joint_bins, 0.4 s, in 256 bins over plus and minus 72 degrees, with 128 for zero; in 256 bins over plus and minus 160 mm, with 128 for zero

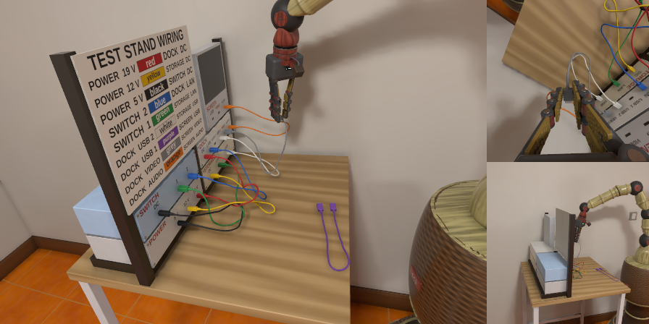R joints 30 6 18 95 -8 51 37, 525 -317 221, 10 -18 -98, 89 46 1, 19. Torso joints 115. Base. Camera 515 573 549, 14 -87 -48, -99 -10 -10

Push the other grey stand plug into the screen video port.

131 140 124 113 141 132 71 0 128 128 128 128
